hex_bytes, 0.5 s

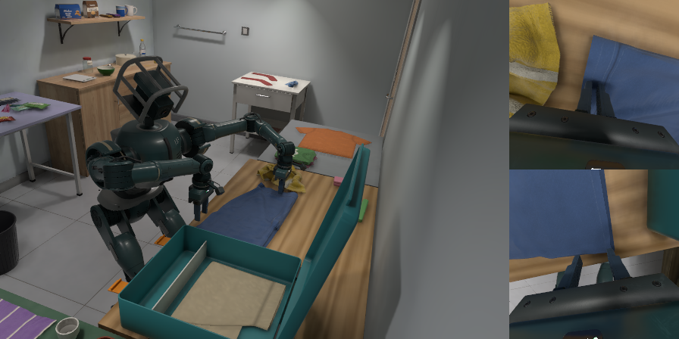R -132 784 1165, 1 100 0, -36 1 -93, 46. L 196 834 1480, 0 100 -1, -35 -1 -94, 10. Base. Camera 1646, 4 45 89, 100 -9 0

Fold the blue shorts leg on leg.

80080080080080080094485BADC6138047F77FEC73800800800
